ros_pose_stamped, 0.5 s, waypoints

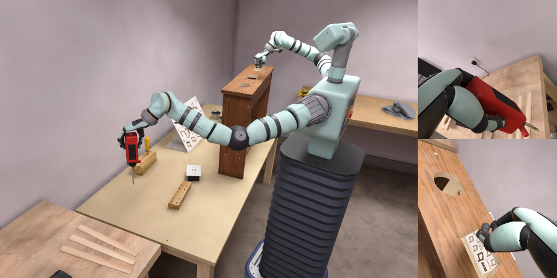R 472 -307 1341, 0 0 -100, 82 58 0, 0, tips 29 54 86, 17 35 54, 5 34 53. L 521 681 1250, 8 13 -99, -63 -76 -15, 37, tips 13 -14 105, 17 -63 105, 3 -63 105. Base. Camera -203 1320 1787, 46 -75 -47, -84 -54 4
right_pose: {position: {x: 0.4722, y: -0.3066, z: 1.3407}, orientation: {x: 0.460, y: 0.888, z: -0.002, w: 0.001}}
right_gripper: {position: 0.0000}
right_thumb: {thumb_x: 0.0290, thumb_y: 0.0541, thumb_z: 0.0857}
right_index: {index_x: 0.0174, index_y: 0.0352, index_z: 0.0536}
right_middle: {middle_x: 0.0046, middle_y: 0.0339, middle_z: 0.0533}
left_pose: {position: {x: 0.5208, y: 0.6805, z: 1.2501}, orientation: {x: -0.939, y: 0.337, z: -0.016, w: 0.074}}
left_gripper: {position: 0.0365}
left_thumb: {thumb_x: 0.0125, thumb_y: -0.0139, thumb_z: 0.1047}
left_index: {index_x: 0.0169, index_y: -0.0630, index_z: 0.1051}
left_middle: {middle_x: 0.0032, middle_y: -0.0629, middle_z: 0.1051}
base: {forward: 0.0000, left: 0.0000, turn_left: 0.000}

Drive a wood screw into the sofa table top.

right_pose: {position: {x: 0.4733, y: -0.3072, z: 1.3402}, orientation: {x: 0.460, y: 0.888, z: -0.002, w: 0.000}}
right_thumb: {thumb_x: 0.0290, thumb_y: 0.0547, thumb_z: 0.0852}
right_index: {index_x: 0.0174, index_y: 0.0351, index_z: 0.0536}
right_middle: {middle_x: 0.0046, middle_y: 0.0334, middle_z: 0.0538}
left_pose: {position: {x: 0.5233, y: 0.6657, z: 1.2391}, orientation: {x: -0.932, y: 0.355, z: -0.017, w: 0.073}}
left_gripper: {position: 0.0217}
left_thumb: {thumb_x: 0.0137, thumb_y: -0.0429, thumb_z: 0.0967}
left_index: {index_x: 0.0166, index_y: -0.0510, index_z: 0.1029}
left_middle: {middle_x: 0.0034, middle_y: -0.0516, middle_z: 0.1018}
base: {forward: -0.0001, left: 0.0000, turn_left: 0.000}
